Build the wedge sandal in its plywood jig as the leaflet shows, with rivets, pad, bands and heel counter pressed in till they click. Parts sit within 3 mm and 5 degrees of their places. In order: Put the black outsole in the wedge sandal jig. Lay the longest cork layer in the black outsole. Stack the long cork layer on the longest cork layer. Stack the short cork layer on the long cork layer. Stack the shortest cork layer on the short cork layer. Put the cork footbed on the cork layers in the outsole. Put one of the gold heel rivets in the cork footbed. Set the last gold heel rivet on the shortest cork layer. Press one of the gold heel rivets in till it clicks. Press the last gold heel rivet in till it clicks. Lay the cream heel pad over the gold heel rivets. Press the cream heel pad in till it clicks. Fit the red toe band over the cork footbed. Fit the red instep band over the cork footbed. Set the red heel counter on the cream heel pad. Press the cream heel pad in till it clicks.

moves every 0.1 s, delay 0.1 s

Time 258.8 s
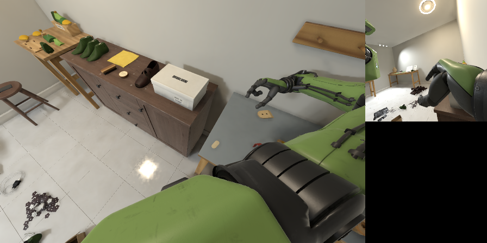C558 R569596333433548444426448543032t515515624i515579625m506544574r490540566e612557287 E478558

B500500514
R502499498
hold
hold
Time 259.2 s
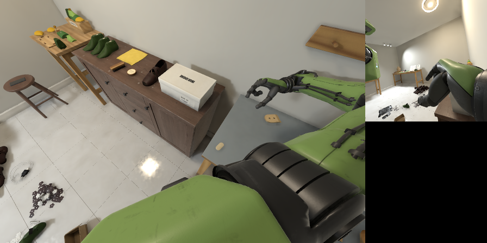C558 R569596334433548444426448543032t515515624i515579625m506544574r490540566e610557290 E478558

hold
hold
R500500499
hold
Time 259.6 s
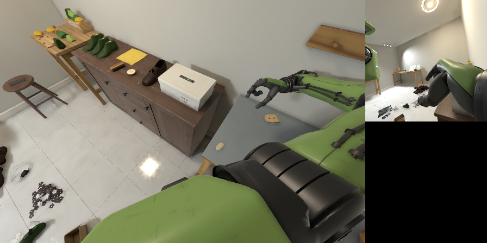C558 R569596334433548444426448543032t515515624i515579625m506544574r490540566e610557289 E478558

hold
hold
R500503500e500503500
R500510500e500511500
R500519500e500518500
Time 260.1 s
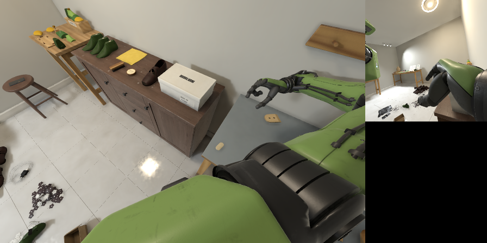C558 R569596333433549444426448543032t515515624i515579625m506544574r490540566e610556289 E478558

R500523500e500522500
R500523501e500522500
R499519501e500521500
R499511500e500513500
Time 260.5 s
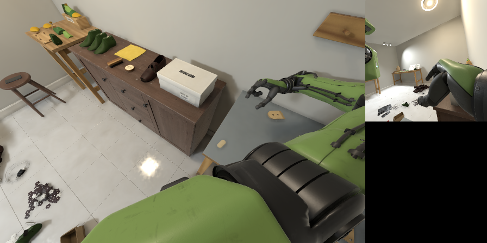C558 R569597333433549444426448543032t515515624i515579625m506544574r490540566e610556289 E478558

hold
hold
R508503507498505496500
R517508516495511491500
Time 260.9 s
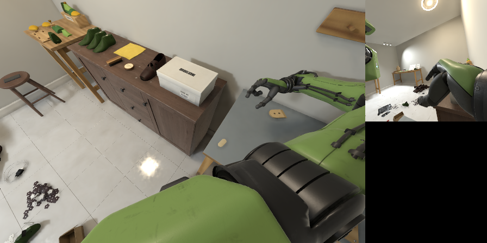C558 R569596334433549444426449544032t515515624i515579625m506544574r490540566e610557289 E478558

R528513523493517487500
R537517525493521485500
R544518525493523484500
R548517522493523483500
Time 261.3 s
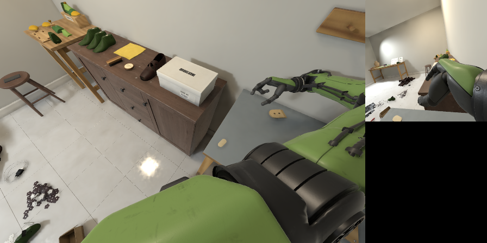C558 R582603344430557457433468567032t515515624i515579625m506544574r490540566e610556290 E478558

R551518519494523483500
R552520516495523483500
R552523512496523483500
R552526509497522483500
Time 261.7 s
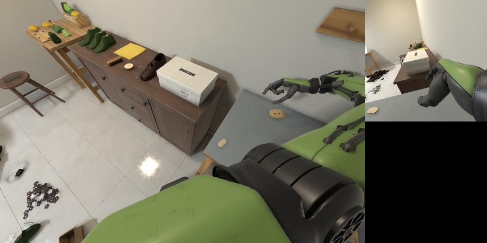C558 R604611352434571475455489589032t515515624i515579625m506544574r490540566e610555290 E478558

R552528505498521483500
R550528502499520483500
R542523500499516486500
R532516499499512489500
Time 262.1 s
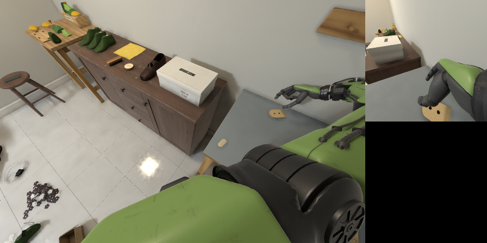C558 R626623354447585492483499599032t515515624i515579625m506544574r490540566e611558288 E478558

R518508499500506493500
R506503500
R501501500
hold
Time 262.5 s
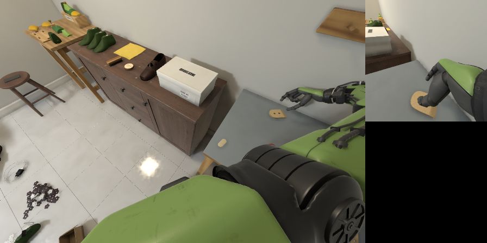C558 R633626354454589495491500600032t515515624i515579625m506544574r490540566e611558287 E478558

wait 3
R498508499500500499500
R497518497500501499500
R496527495501502498500
R496531495502502497500
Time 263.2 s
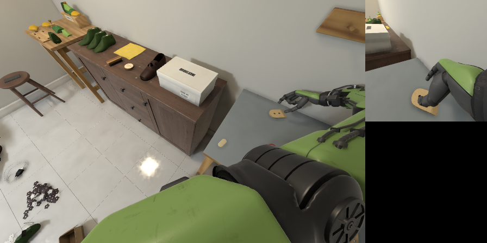C558 R632631353455589496492500600032t515515624i515579625m506544574r490540566e611559286 E478558

R497525496501503497500
R499516499501502497500
R500509500501501498500
R500506500501501499500
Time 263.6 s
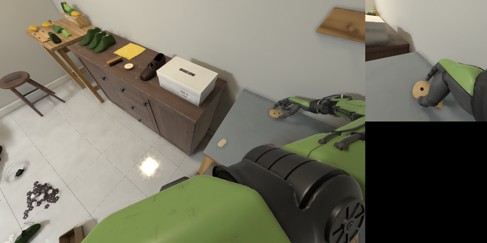C558 R631641352459591499495499600032t515515624i515579625m506544574r490540566e612563283 E478558

hold
hold
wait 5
Rt500509500i500492500
Rt500503500i500497500r500500499
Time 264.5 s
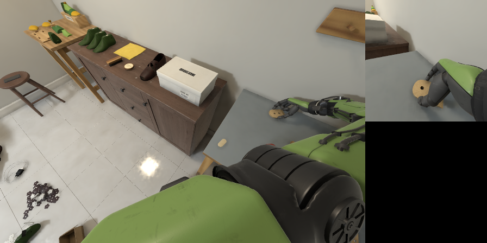C558 R631642352460591500496498600032t515515624i515579625m506544574r490540566e612563282 E478558

Rt501507499i501493499m500500498r500500498
Rt501511498i501489498m500500497r500500497
Rt501513498i501487498m500500497r500500497
Rm500500497r500500497
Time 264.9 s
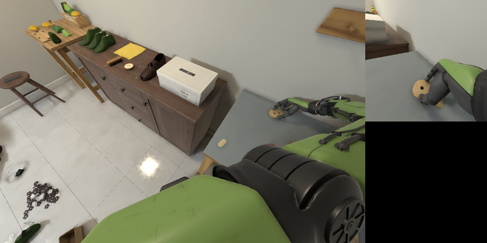C558 R631642352460591500496498600024t515520624i515574625m506544572r490540564e613563282 E478558

Rm500500497r500500497
Rm500500497r500500497
Rt500507499i501492499m500500497r500501497
R500499500t500504499i501496499m500500497r500501497
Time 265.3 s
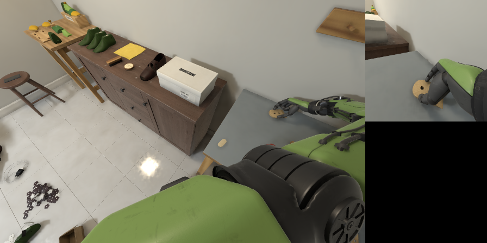C558 R631642352460591500496498600024t515521624i515574625m506544568r490540560e613563282 E478558

R500495500e500495500
R500488501r500501499e500487500
R499481500t500506499i500494499r500501500e500481501
R499475500t500507499i500493499m500501499r500501500e500477501
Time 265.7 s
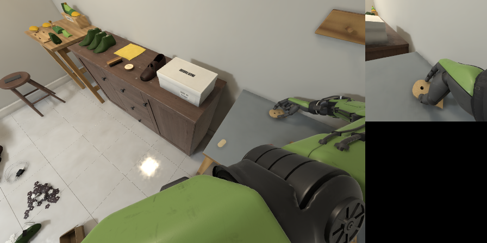C558 R631641352459591500496498600024t515520624i516574625m506544566r490541558e612563282 E478558

R499472499t500508499i500491499m500501498r500501499e500475502
R500473499t500510499i501490499e500476502
R500477499e500477501
R499477499t501511498i502489498m500500499r500500499e500477501
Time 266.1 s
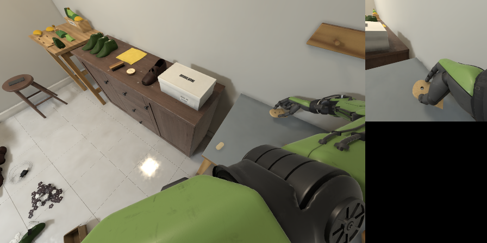C558 R632640352459591500495498600024t515520624i515574625m506545564r490543557e612563283 E478558

R498475499t501507499i501493499e500477501
R499476499t500505499i500495499e500477501
R499477499t500504499i500496499m500500501r500500501e500478500
R499477499m500500502e500477500
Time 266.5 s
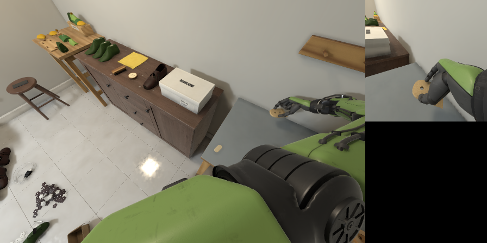C558 R632640352459591500495498600024t515520624i516574625m506545563r490543556e612563283 E478558

R499476500r500499502e500477501
R499477500m500499502e500477501
R499477499t500506499i500494499e500478500
R499480499t500507499i500493499m500500499e500478499
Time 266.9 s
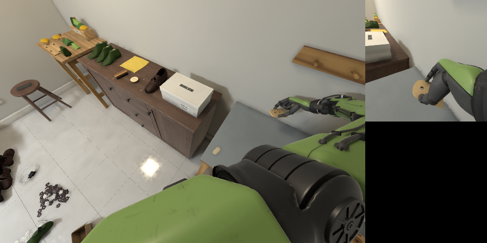C558 R632640352459591500495498600024t515520624i515574625m506544565r490542558e612563283 E478558

R499485499t501509499i501492499r500501499e500482499
R499492499t501510498i501490498m500501498r500501498e500489499
Rt501506499i501494499
Rt500504499i500496499r500500501
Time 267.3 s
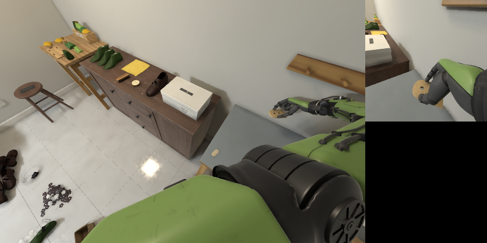C558 R631642352459591500496498600024t515520624i515574625m506545564r490543557e613563282 E478558

Rm500499501
Rm500499502
Rt500506499i501494499
R493502502500499500500t500507499i501493499m500501500
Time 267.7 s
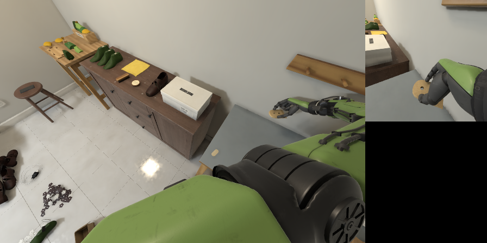C558 R631642352459591500496498600024t515520624i515574625m506544565r490543558e612563282 E478558

R479509504499497501500t500509499i501492499m500501498r500500499
R463514504498495503500t501510499i501490499r500500498
R451515504497494505500t501511498i501489498
R444512501496492506500t501512498i501488498
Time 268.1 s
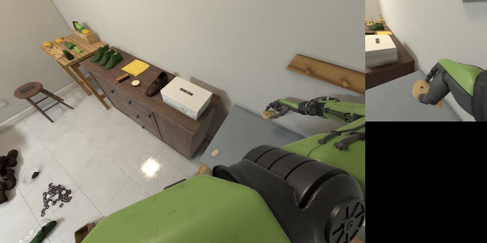C558 R620646353457590496491500600024t515520624i515574625m506545564r490543556e612563283 E478558

R441507497495491507500m500500499
R441503494495490508500
R441502491495491508500
R442504488495492507500
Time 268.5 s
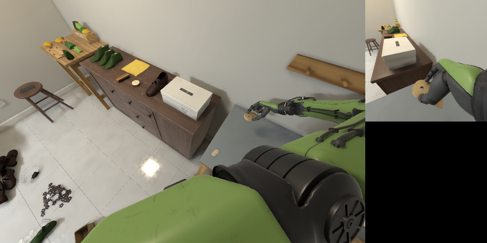C558 R595649351449584483477505597024t515520624i515574625m506545563r490543556e612560285 E478558

R443507485497493504500t500510498i501490498
R444512482t500512498i501488498
R447515480501499499500t501512498
R453516480503502496500
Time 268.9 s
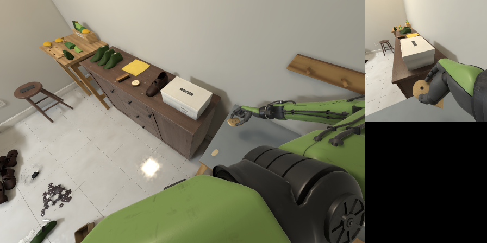C558 R570653344447581476469508595024t515520624i515574625m506545563r490543556e611559287 E478558

R459515481505505494500
R465512482506506493500
R470508482506507492500
R476503483505507492500
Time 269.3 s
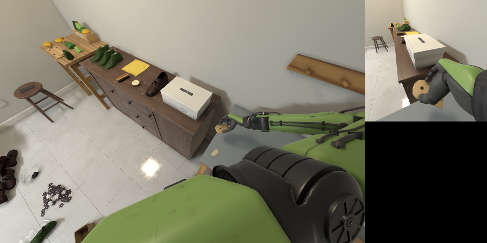C558 R553659336453587486476503597024t515520624i515574625m506545563r490543556e613563282 E478558

R482499486504505493500t500510498i501490498
R489499491503503495500t500512498i501488498
R495500496
Rt500508499i501493499r500501500
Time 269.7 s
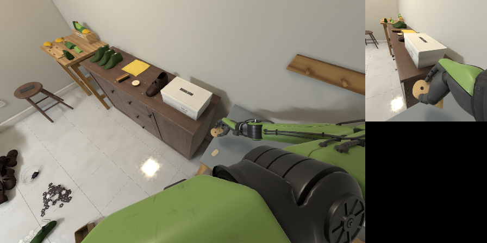C558 R547660331460592494483500599024t515520624i515574625m506545563r490543556e614568275 E478558

Rt501504499i501496499m500500501
Rm500500502r500500501
Rt500504499r500499502 B500500497
Rm500499502 B500500489
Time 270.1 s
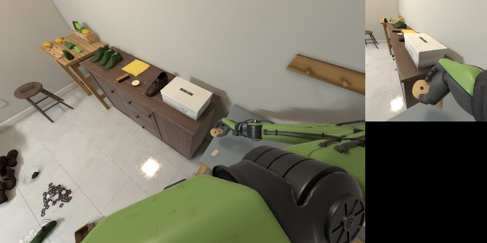C558 R547660331460592494483500599024t516520624i515574625m506545564r490543557e614569275 E478558

B500500478
R501500500 B500500466
B500500455
R500500500500501500500 B500500444
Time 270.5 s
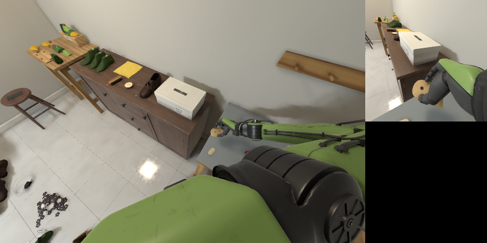C558 R547660331461592493483500599024t515520624i516574625m506544565r490542558e613568277 E478558

R500500500 B500500436
B500500430
B500500427
B500500423
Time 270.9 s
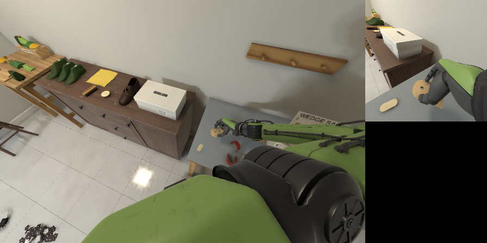C558 R547660331460592494484500599024t515520624i516574625m506544565r490542558e612569278 E478558

R500500499 B500500422
B500500422
B500500424
B500500428
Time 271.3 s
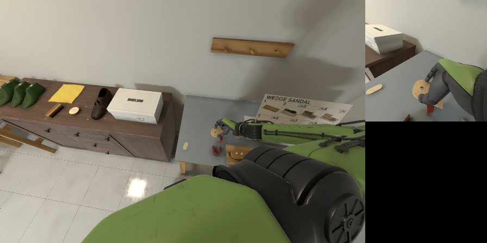C558 R547660331460592494484500599024t515520624i516574625m506544565r490542558e612569278 E478558

B500500435
B500500443
B500500452
B500500462
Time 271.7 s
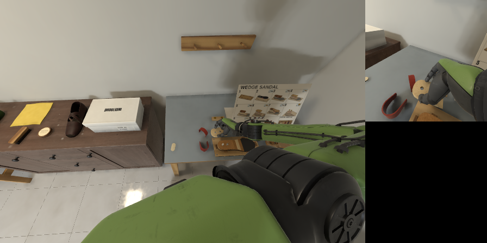C558 R547660331460592494484500599024t515520624i516574625m506544565r490542558e613569277 E478558

R499500501 B500500474
B500500486
R498499500
R499499500
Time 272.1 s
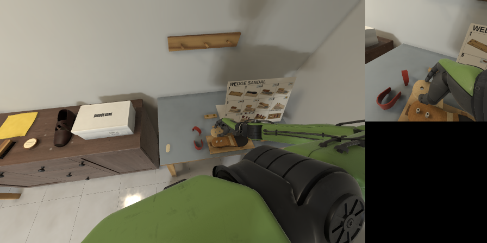C558 R547660331460592494484500599024t515520624i516574625m506544565r490542558e614569275 E478558

hold
hold
R504507496502501501500
R507514494504501502500
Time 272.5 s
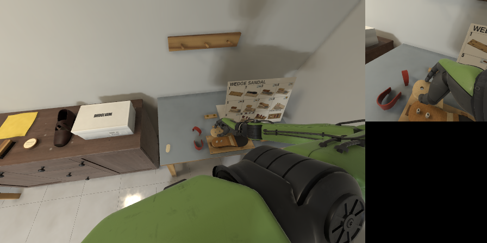C558 R547660331460592494484500599024t515520624i516574625m506544565r490542558e614568275 E478558

R505511495
hold
hold
hold
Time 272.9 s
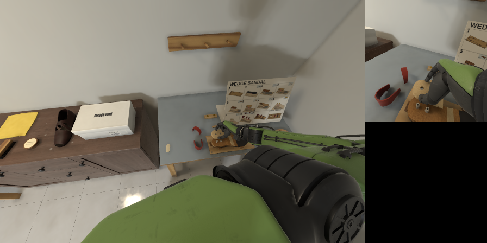C558 R549663330459591497485496599024t515520624i516574625m506544565r490542558e614575268 E478558

hold
hold
hold
R502504488496498498500
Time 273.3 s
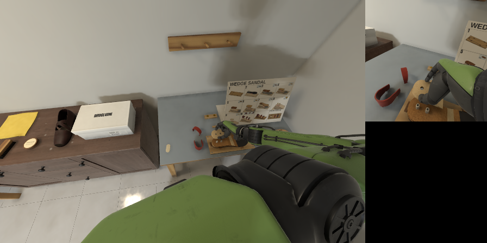C558 R549663330459591497485496599024t515520624i516574625m506544565r490542558e614575268 E478558

R504508478493496497500
R504509481496496499500
R503508489500498501500
R502505495502499501500
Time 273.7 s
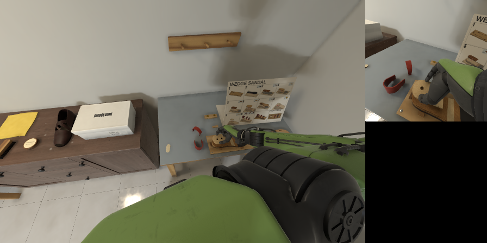C558 R550666323461591491480502598024t515520624i516574625m506544565r490542558e615572268 E478558

R500503498
R499501500501500500500
hold
hold
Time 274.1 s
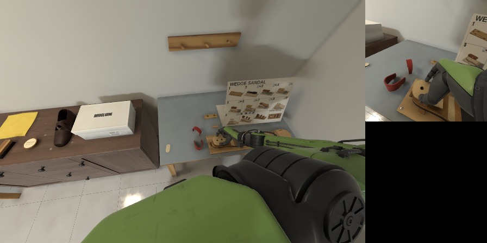C558 R550668322460591492480500598024t515520624i516574625m506544565r490542558e614575265 E478558

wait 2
R500501500
R500502500
R500503500
R500504500
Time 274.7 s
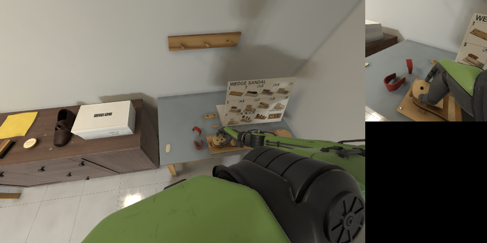C558 R551668322460591492480500598024t515520624i516574625m506544565r490542558e614575264 E478558

R500504500
R500505500t500506499i500495499
R500505500t500508499i500493499m500501499
R500500500t500509499i500492499r500500499e500500500
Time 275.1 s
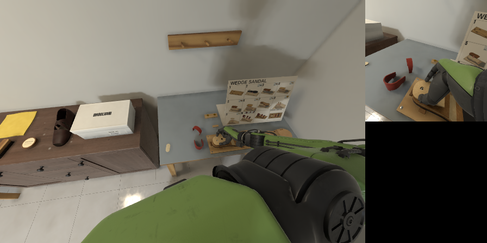C558 R550667322460591492480500598024t516519624i516574625m506544565r490542558e615575265 E478558

Rm500501498
Rr500501498
hold
hold
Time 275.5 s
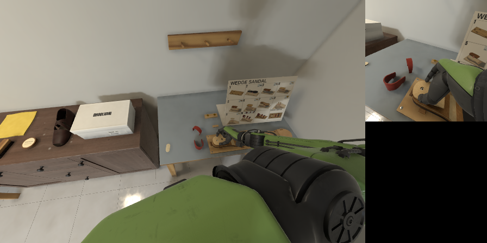C558 R550667322460591492480500598025t516520624i515573625m506545563r490543556e615575265 E478558

hold
Rt500510498i501491498
Rt500512498i501489498
Rm500500499
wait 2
Rt500511498i502490499m500500501r500499501
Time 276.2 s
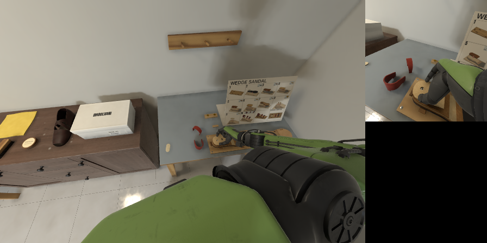C558 R550667322460591492480500598025t516520625i515574625m506545563r490543556e615575265 E478558

Rt500505499i501495499m500499505r500498504
Rt499499500i500501500m500498510r500499505
Rt499497500i500504500m500500508r500498507
Rt499496500m500500506r500498507
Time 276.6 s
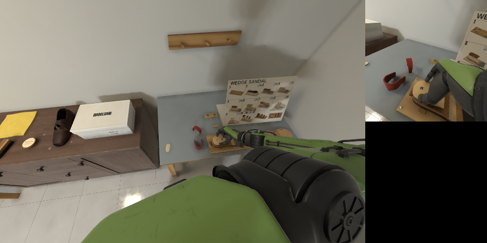C558 R550667322460591492480500598024t516519624i515574625m506543570r490542560e614575265 E478558

Rt499496500i500504500m500500503r500499505
Rt499499500i499501500
hold
Ri500499500
hold
R499499500500500498500
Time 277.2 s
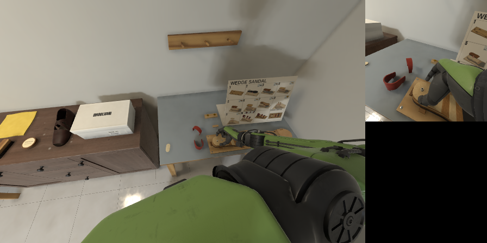C558 R550668322460591492480500598029t515516624i515577625m506544574r490540566e614575265 E478558

R498497500500501495500
R498495500500501492500
R498493500501502490500
R500493500501502489500
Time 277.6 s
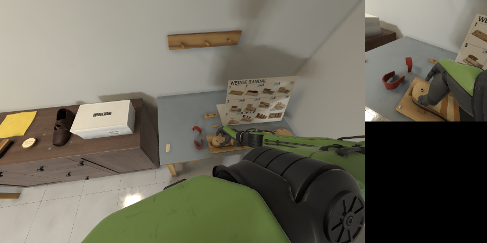C558 R550666322468595493481501598029t515516624i515577625m506544574r490540566e615574266 E478558

R502494500500502490500
R503497500500502493500
hold
hold
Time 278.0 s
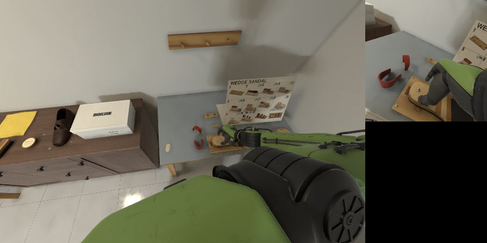C558 R551664322480598494485503599029t515516624i515577625m506544574r490540566e615571270 E478558

hold
Rt500505500i500495500
hold
Rt500505500i500495500
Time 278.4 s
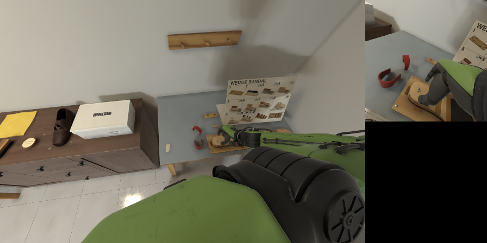C558 R551664322480598494485503599025t515519625i515574625m506544574r490540566e615571270 E478558

Rt500505500i500495500
Rt500501500i500498500
Rt501511498i501489498m500500499r500500499
Rt500502500i500498500m500500501r501500500
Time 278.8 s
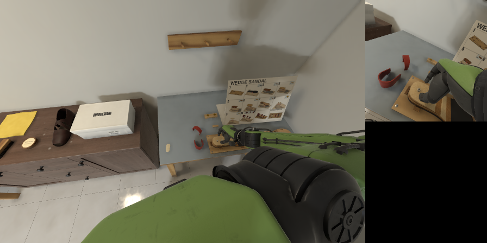C558 R551664322480598494485503599018t515523624i515570625m506544574r490540566e615571270 E478558

Rt501512497i501489497m500500499r500500499
R500501500500500501500t499497501i499504501m500500501r500500501
R500503500500499503500r499500500
R500504500500499505500
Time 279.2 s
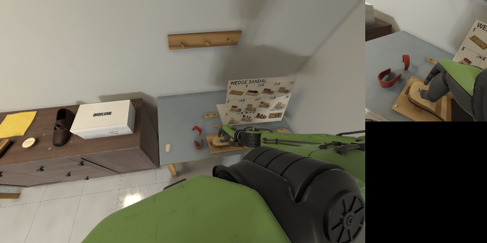C558 R551665322479597494484502599010t515530624i516565625m506543574r490540566e615572269 E478558

R501505500499499506500
R501505500499498507500t500499500r501500500
R502506500500498508500
R502506499501499508500
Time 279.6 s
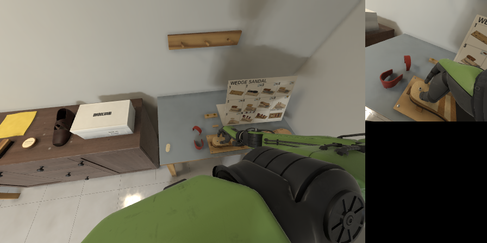C558 R551667322470595493482502598015t515526625i515568625m506543575r490540566e615573268 E478558

R502505499501499507500
R501505499501500506500
R500504500501500504500
hold
